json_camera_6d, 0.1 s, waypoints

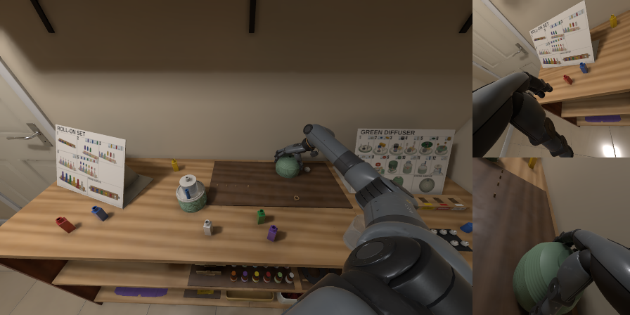R 273 35 844, 0 79 62, -84 -33 43, 96, tips 16 -16 119, 30 112 119, 6 117 117, -18 111 119. L -553 218 240, -1 79 62, 46 55 -70, 96, tips 17 13 122, 29 -106 123, 6 -107 125, -18 -107 121. Base. Head -27 38. Camera 612, 0 -78 -62
{"right": {"position": [0.273, 0.035, 0.844], "rotation": [-0.543, 0.520, -0.660, -0.840, -0.334, 0.428], "gripper": 0.096, "thumb": [0.016, -0.016, 0.119], "index": [0.030, 0.112, 0.119], "middle": [0.006, 0.117, 0.117], "ring": [-0.018, 0.111, 0.119]}, "left": {"position": [-0.553, 0.218, 0.240], "rotation": [0.889, -0.277, 0.365, 0.458, 0.549, -0.699], "gripper": 0.096, "thumb": [0.017, 0.013, 0.122], "index": [0.029, -0.106, 0.123], "middle": [0.006, -0.107, 0.125], "ring": [-0.018, -0.107, 0.121]}, "base": [0.000, 0.000, 0.000], "head": [-0.477, 0.671]}

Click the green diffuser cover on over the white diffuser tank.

{"right": {"position": [0.273, 0.035, 0.844], "rotation": [-0.544, 0.521, -0.658, -0.839, -0.331, 0.432], "gripper": 0.096, "thumb": [0.018, -0.002, 0.123], "index": [0.029, 0.101, 0.123], "middle": [0.006, 0.114, 0.118], "ring": [-0.018, 0.109, 0.119]}, "left": {"position": [-0.553, 0.219, 0.240], "rotation": [0.889, -0.285, 0.359, 0.458, 0.553, -0.696], "gripper": 0.096, "thumb": [0.017, 0.013, 0.122], "index": [0.029, -0.106, 0.123], "middle": [0.006, -0.107, 0.125], "ring": [-0.018, -0.107, 0.121]}, "base": [0.000, 0.000, 0.000], "head": [-0.472, 0.672]}
